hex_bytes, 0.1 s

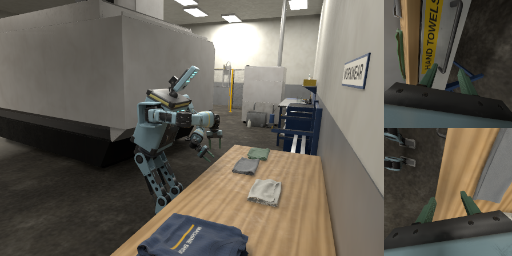R 180 501 1725, 9 100 -4, 100 -9 3, 59. L 188 714 2087, 76 56 -32, -51 83 23, 50. Base. Camera 1449, 0 20 98, 100 -2 0

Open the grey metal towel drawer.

80080080080080080075F80D84581D8808067DE8BD800800800
